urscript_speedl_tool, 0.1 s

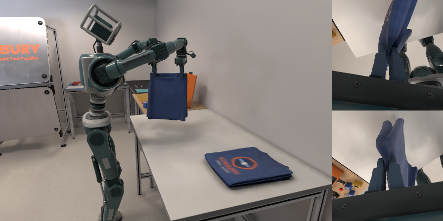R 106 174 1438, 4 99 13, -31 13 -94, 7. L -81 173 1505, 4 99 13, -31 13 -94, 7. Base. Camera 581, 0 28 96, 100 1 0

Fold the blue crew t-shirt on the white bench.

speedl(in_tool([0.020, 0.033, -0.022, 0.12, 0.10, 0.49]), a=5) # right
rq_move(245) # right
speedl(in_tool([0.022, -0.064, -0.008, 0.10, 0.10, 0.49]), a=5) # left
rq_move(241) # left
set_base([0.000, 0.000, 0.00])
